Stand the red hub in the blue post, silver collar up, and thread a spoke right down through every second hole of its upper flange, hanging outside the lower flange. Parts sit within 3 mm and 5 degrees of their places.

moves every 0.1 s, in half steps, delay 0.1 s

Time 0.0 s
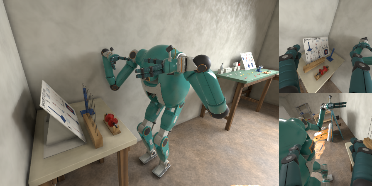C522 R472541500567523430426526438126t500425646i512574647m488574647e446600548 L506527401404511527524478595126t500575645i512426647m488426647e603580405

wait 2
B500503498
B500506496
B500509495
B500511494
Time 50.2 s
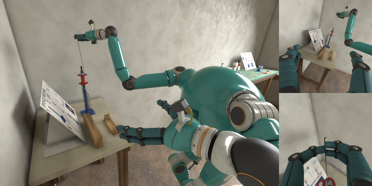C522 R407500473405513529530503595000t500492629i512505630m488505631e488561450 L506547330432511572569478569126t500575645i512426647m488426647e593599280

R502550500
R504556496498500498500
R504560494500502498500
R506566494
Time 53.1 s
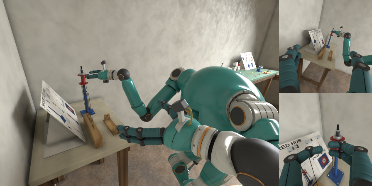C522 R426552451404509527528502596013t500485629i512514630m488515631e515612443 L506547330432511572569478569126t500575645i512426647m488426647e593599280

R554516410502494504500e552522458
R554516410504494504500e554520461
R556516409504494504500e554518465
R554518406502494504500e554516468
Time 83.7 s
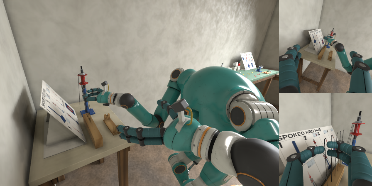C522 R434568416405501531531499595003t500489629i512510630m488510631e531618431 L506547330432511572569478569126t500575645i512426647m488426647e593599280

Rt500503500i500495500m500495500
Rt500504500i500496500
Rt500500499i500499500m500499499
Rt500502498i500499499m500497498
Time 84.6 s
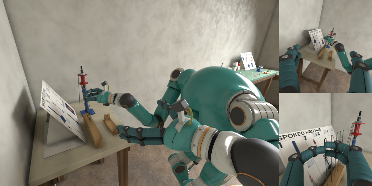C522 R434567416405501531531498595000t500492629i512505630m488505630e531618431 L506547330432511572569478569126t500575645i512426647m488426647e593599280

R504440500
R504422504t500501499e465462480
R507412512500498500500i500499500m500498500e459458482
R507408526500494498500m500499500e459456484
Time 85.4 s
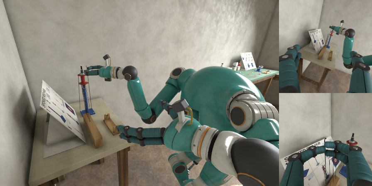C522 R435536424403503525525500597000t500492629i512505630m488505631e516602425 L506547330432511572569478569126t500575645i512426647m488426647e593599280

R462426574498486496500e435432527
R463426572498486496500e438426531
R465424572496486496500e442420535
R465426572496486496500e446416539
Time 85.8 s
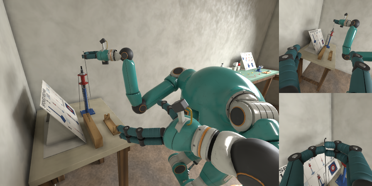C522 R427520440401507515515501599000t500492629i512505630m488505631e502588430 L506547330432511572569478569126t500575645i512426647m488426647e593599280

R463426572498486494500e452412544
R463428570498488496500e460412546
R465430568498488496500
R463446562498488496500
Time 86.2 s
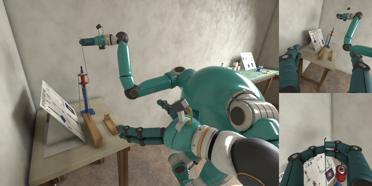C522 R419503455401511505505502600000t500492629i512505630m488505631e492569440 L506547330432511572569478569126t500575645i512426647m488426647e593599280

R465462554498490498500
R464480546498494498500
R464492540500494500500
R466498534500496500500
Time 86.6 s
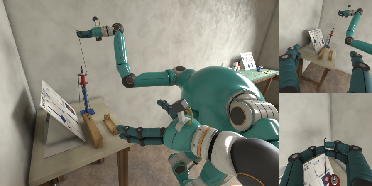C522 R411495467401514498498503600000t500492629i512505630m488505631e488556448 L506547330432511572569478569126t500575645i512426647m488426647e593599280

R473502529500498500500
R483500517500498500500
hold
hold
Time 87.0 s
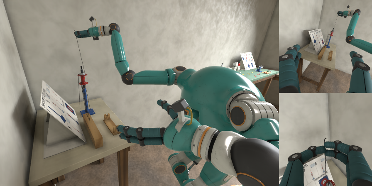C522 R405495473401514495495503600000t500492629i512505630m488505631e487553453 L506547330432511572569478569126t500575645i512426647m488426647e593599280

hold
R500502500
R500506504
R502508506
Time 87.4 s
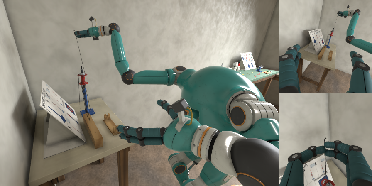C522 R405495473401514495495503600000t500492629i512505630m488505631e487553453 L506547330432511572569478569126t500575645i512426647m488426647e593599280

R504508506
R504508504
R502508502
R500508500
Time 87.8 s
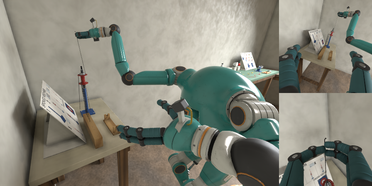C522 R405496474401514495495503600000t500492629i512505630m488505631e487555454 L506547330432511572569478569126t500575645i512426647m488426647e593599280

R500510500
R502510500
R502510500
R500508500
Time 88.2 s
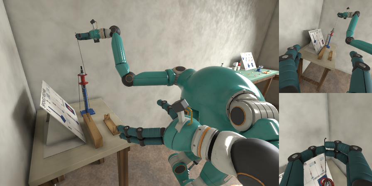C522 R406498474401514495495503600000t500492629i512505630m488505631e487556453 L506547330432511572569478569126t500575645i512426647m488426647e593599280

R500504500
hold
hold
R500510498
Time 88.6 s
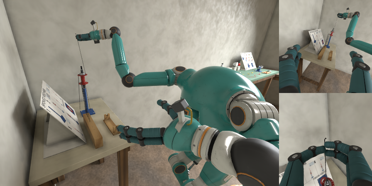C522 R406499474401514495495503600000t500492629i512505630m488505631e487557453 L506547330432511572569478569126t500575645i512426647m488426647e593599280

R502522496
R502538494502500498500
R504548492504500498500
R504556492
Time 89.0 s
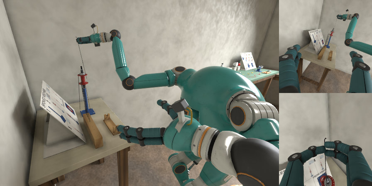C522 R406505473401515495495502600000t500492629i512505630m488505631e487562452 L506547330432511572569478569126t500575645i512426647m488426647e593599280

R506560496
R508566496
R510572496
R512580497502500502500
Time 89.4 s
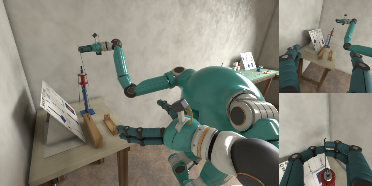C522 R408519472401515495495501600000t500492629i512505630m488505631e490574451 L506547330432511572569478569126t500575645i512426647m488426647e593599280

R512584497
R510582496
R510576498500500502500
R508570498
